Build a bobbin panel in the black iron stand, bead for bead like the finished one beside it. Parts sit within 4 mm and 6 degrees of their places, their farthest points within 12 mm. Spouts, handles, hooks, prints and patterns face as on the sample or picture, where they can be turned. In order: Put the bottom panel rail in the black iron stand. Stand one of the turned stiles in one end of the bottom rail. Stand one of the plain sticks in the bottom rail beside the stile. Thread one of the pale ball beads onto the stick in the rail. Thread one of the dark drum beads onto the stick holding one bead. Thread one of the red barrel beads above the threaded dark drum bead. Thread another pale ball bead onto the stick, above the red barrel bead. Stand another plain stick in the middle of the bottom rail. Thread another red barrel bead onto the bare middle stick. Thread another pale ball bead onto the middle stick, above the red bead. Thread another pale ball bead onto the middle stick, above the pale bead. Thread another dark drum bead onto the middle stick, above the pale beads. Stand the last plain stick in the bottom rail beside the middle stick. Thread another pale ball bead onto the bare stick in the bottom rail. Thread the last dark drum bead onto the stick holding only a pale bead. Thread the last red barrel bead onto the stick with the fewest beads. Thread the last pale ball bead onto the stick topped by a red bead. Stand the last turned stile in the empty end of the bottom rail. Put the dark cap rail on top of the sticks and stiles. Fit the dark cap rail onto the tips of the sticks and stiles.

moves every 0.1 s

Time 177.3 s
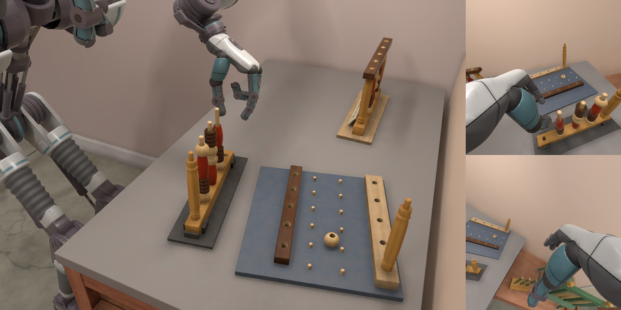C535 R451529357500600500589500454119t521486652i530630654m506630655e349554342 L502610454490593465403499526019t521470653i523415655m509446592e507539591

L544505478500499500500t500502500i499497500e505502487
L543509470e508503476
L539512464499499499500t500502500e510507469
L536513461t500501500e510508464
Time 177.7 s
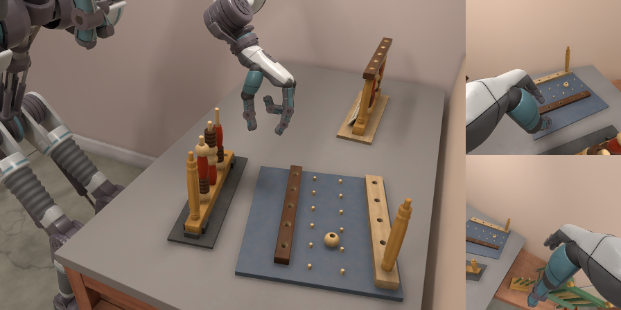C535 R451530357500600500589500454119t521486652i530630654m506630655e349553342 L519614441490593464403499525022t521472653i522412655m509446593e509540583

L533514459499499499500e510509461
L531514457499498499500e508507456
L530516456e507509456
L529518457499499499500e506513458
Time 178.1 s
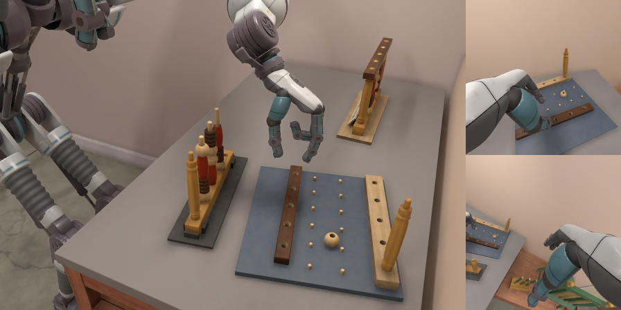C535 R451530357500600500589501454119t521486652i530630654m506630655e349554342 L531620427490593464403499524022t521472653i522412655m509446593e513544565

L530516456e504512457
L528521458499499499500e503516456
L524525460e502519458
Re499500500 L520526463498499498500e500520462
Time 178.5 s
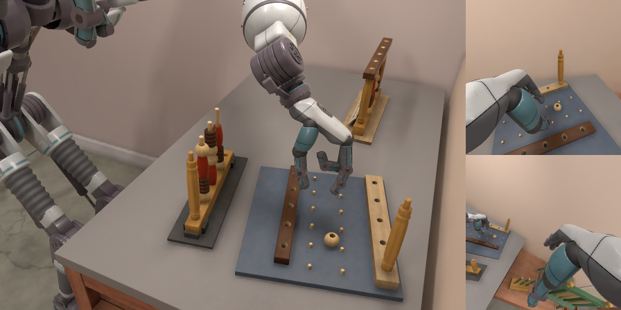C535 R451529357500600500589500454119t521486652i530630654m506630655e349554342 L543627409491593464403499523022t521472653i522412655m509446593e514549548

L513529471e500522469
L506526479499499499500e499518477
Re498499500 L501519488
L499512493
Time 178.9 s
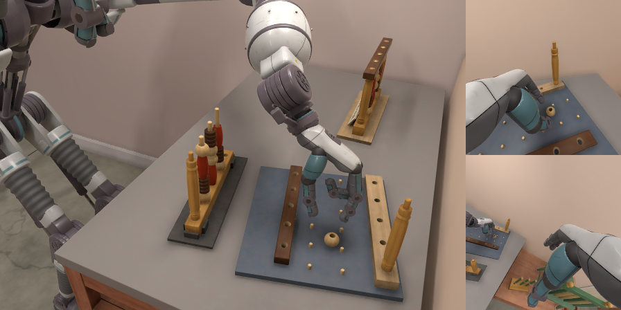C535 R451530357500600500589500454119t521486652i530630654m506630655e348553342 L547638400492592463403500522022t521472653i522412655m509446593e514556538

L499509498
hold
hold
hold
L499500500
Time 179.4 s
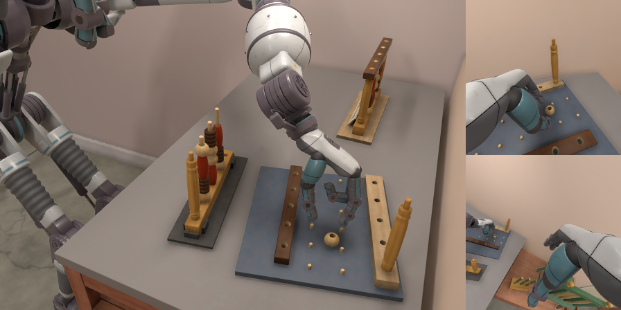C535 R451529357500600500589500454119t521486652i530630654m506630655e349553342 L547639399492592463402501522022t521472653i522412655m509446593e514558537

hold
hold
hold
L502502498
L504505497
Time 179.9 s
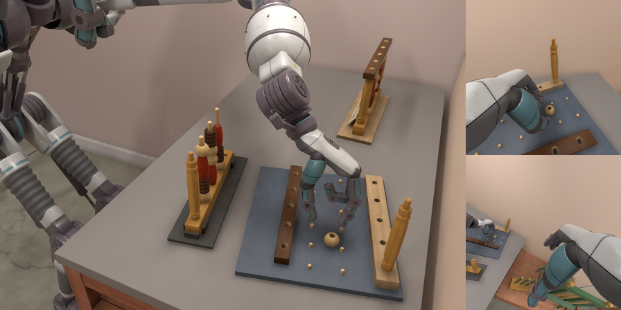C535 R451529357500600500589500454119t521486652i530630654m506630655e348553342 L547639399492592463402501522022t521472653i522412655m509446593e514559537

L506510494e499505492
L507515492e498505490
L505517491
L501518492500500500500t500498500i500503500
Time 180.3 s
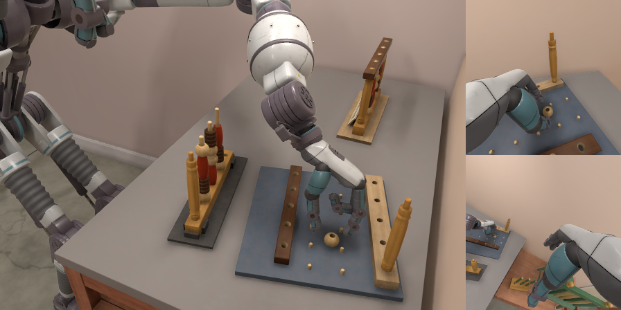C535 R451529357500600500589500454119t521486652i530630654m506630655e348553342 L549644396492592463403501522022t521472653i522412655m509446593e513561533

L499515495t500495500i501506500
L499509497i501506500
Lt500496500i501506500
Lt500496500i500506500
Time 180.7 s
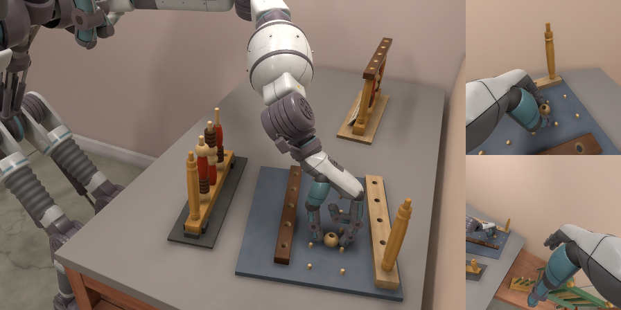C535 R451530357500600500589500454119t521486652i530630654m506630655e348553342 L549649395492592463403500522015t521467653i523418655m509446593e513564531

Lt500496500i500506500
Lt500499499i500503499
L500500499t500495499i501506498m500500498
L500496499t501491498i502508497m500501496
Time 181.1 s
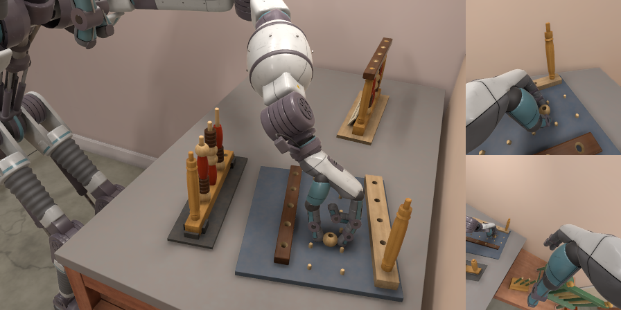C535 R451530357500600500589500454119t521486652i530630654m506630655e348553342 L549649395492592463403501522013t521467653i523421655m509446592e513564531

L500490500t501490498i501508498
L499479502t501490498i501509498m500500496e501487503
L496470505m500500496e501481509
L489462514m500500496e502476519
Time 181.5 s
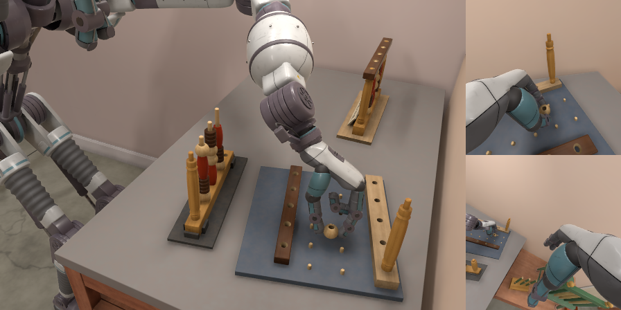C535 R451530357500600501589501454119t521486652i530630654m506630655e349554342 L548642395492592463402501522011t521466653i523422655m509446587e514560533

Re499499500 L483458523m500500496e501470528
L475464533501501501500e502474536
Re497497500 L473464536m500500496e500474539
L469474540501501501500e500481541
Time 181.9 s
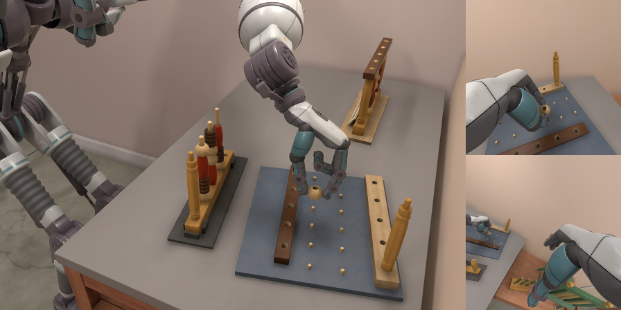C535 R451529357500600500589500454119t521486652i530630654m506630655e349554342 L539626407492592463403501523011t521466653i523422655m509446582e514549546

Re500501500 L469474540e498481541
L468474540501501500500m500499498e496480541
L467477541e495484541
L467474540501502501500e493483540
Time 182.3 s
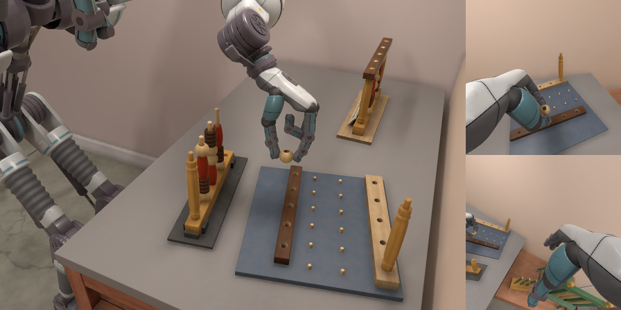C535 R451530357500600501589500454119t521486652i530630654m506630655e349554342 L526615424493592462403502523012t521466653i523422655m509445579e513541563

L466476541e492485541
L467476541e490485539
L467477541e489487539
L466478541501501501500e488489539
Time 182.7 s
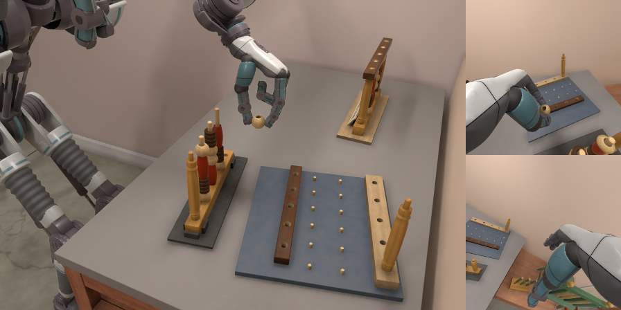C535 R451530357500600501589500454119t521486652i530630654m506630655e349554342 L512605440492592463403501524012t521466653i523422655m509445579e509536580

L466478540e487489538
L467481535e488491532
L470485529501501500500e489492525
L474491517e493492512
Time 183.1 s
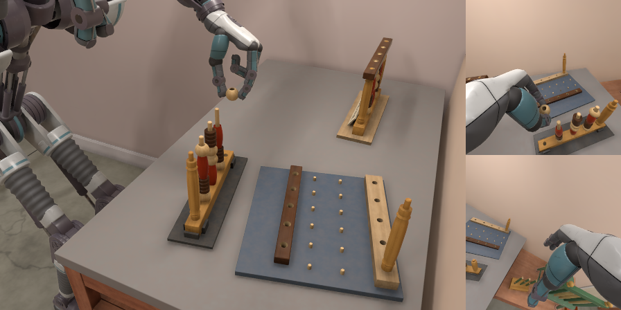C535 R451529357500600500589500454119t521486652i530630654m506630655e349554342 L498597455492592462403501525012t521466653i523422655m509445579e504532594

L480496507501501501500
L487501497
L493504493
L497504494
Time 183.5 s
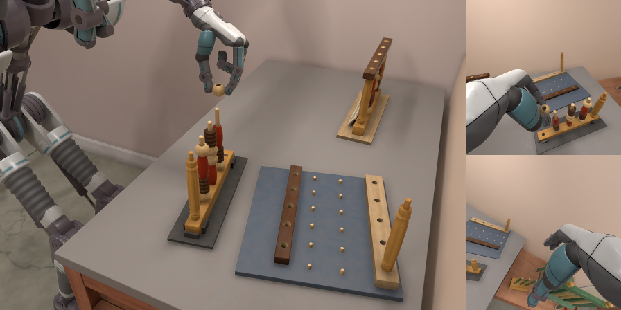C535 R451530357500600500589500454119t521486652i530630654m506630655e349554342 L492596456491593463403501526012t521466653i523422655m509445579e504531593

hold
hold
hold
hold
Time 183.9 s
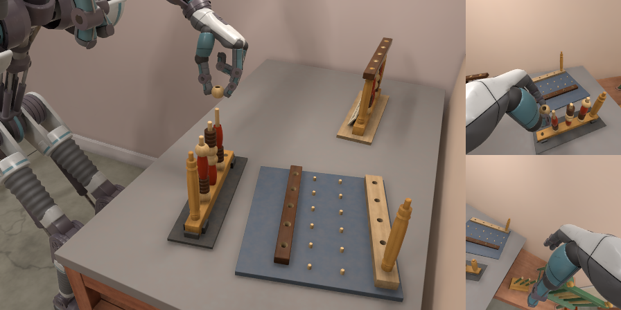C535 R451529357500600500589500454119t521486652i530630654m506630655e349554342 L492597455491593463403500526012t521466653i523422655m509445579e504531592

hold
L500501495500500501500
L500503491501500502500
L499506487501500504500
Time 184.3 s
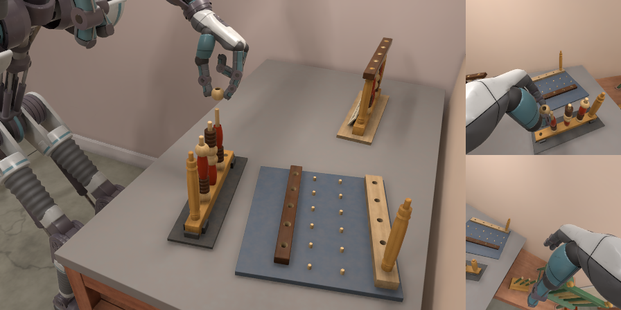C535 R451529357500600500589500454119t521486652i530630654m506630655e349554342 L492597453489593464403499526012t521466653i523422655m509445579e505531590

L499508485501500504500
L500509489500500503500
L499510495e502502493
L500512500
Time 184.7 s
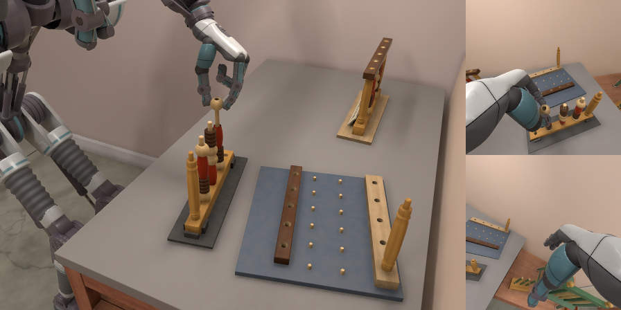C535 R451530357500600500589500454119t521486652i530630654m506630655e349554342 L491601449485592464404495526012t521466653i523422655m509445579e506532585

L500514501500500500500
L501519500
L501522500
L501518500e503508497
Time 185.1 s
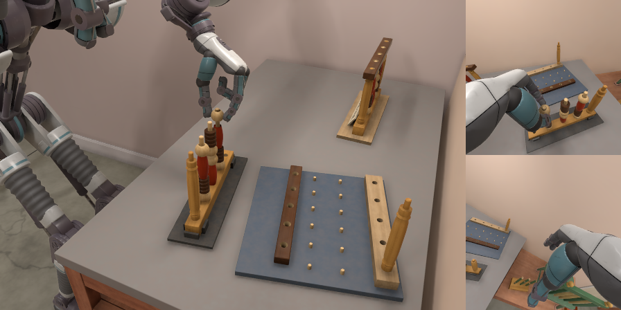C535 R451530357500600500589500454119t521486652i530630654m506630655e349554342 L492609449485592465404494526012t521466653i523422655m509445579e508536584

L501513500t501492498i501506498m500499500
L500507500t500497500i500502500
Lt500501500i500499500m500501500
L500501500m500501500
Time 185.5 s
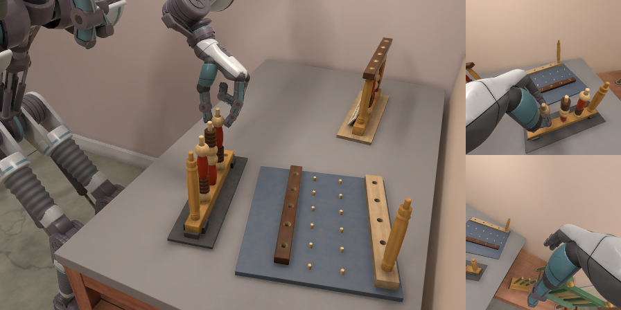C535 R451529357500600500589500454119t521486652i530630654m506630655e349554342 L492612449485592464404495526014t521467653i523420655m509445579e509537583

Lt500501500
L500501500t500501500i500499500
Lt500503500i499497500
Lt500507500i499492500m500500504
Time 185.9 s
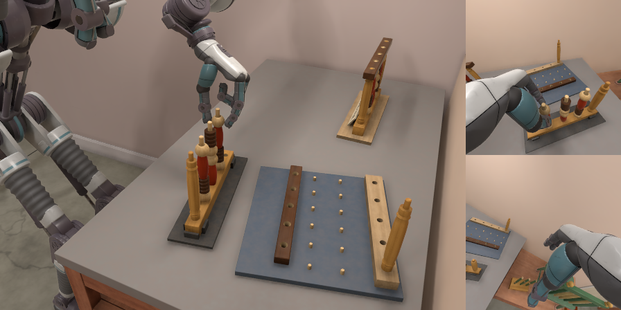C535 R451530357500600500589500454119t521486652i530630654m506630655e349554342 L492612449485592464404495526017t521470653i523418655m509445579e509538583

Lt500505500m500500507
Lt500501500m499499509
Lm499500508
L500499500m500500506
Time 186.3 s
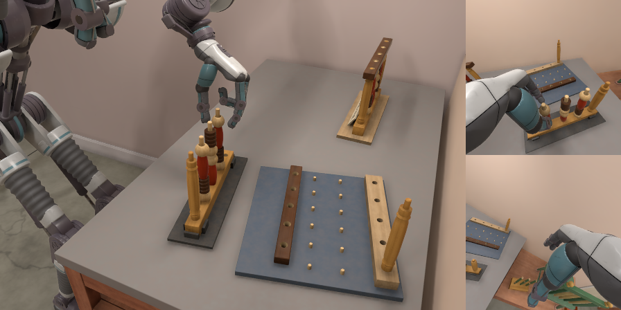C535 R451529357500600500589500454119t521486652i530630654m506630655e349554342 L492612449485592464404495526023t521473653i522412655m508445589e509538583

L501495503
L502489506m500500502
L505479510
L510471509m500500501e490484517
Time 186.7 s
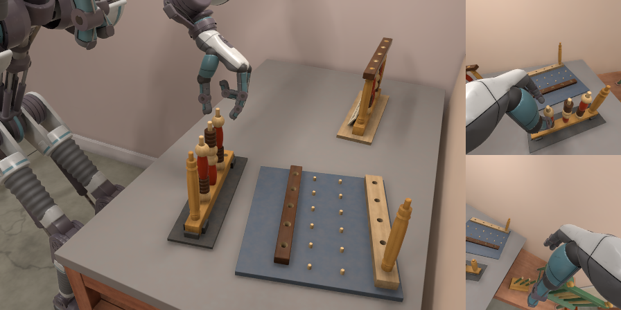C535 R451530357500600500589500454119t521486652i530630654m506630655e349554342 L493606452485592464404495526023t521472653i522412655m509446592e507536587

L518466501501500499500
L526466490503500499500
L534471475504500499500
L539478464505500498500t500497500i500503500e504485466
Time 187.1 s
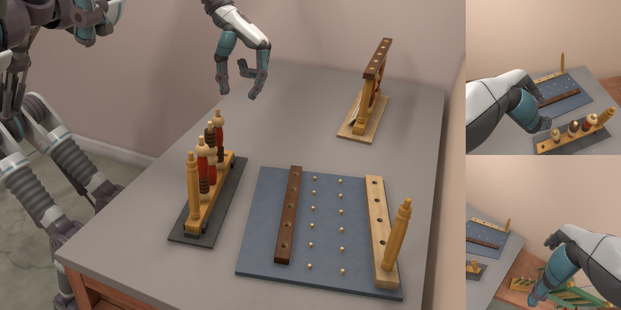C535 R451529357500600500589500454119t521486652i530630654m506630655e349554342 L505593446487594468403495526023t521472653i522412655m509446593e505529586

L540485458505500497500t500496499i500504499e504484456
L539488456505500497500t500499500i500501500e504487453
L538491456506500497500t500499500i500501500e504492450
L538493456506500496500t500496499i500504499m500500499e502493447
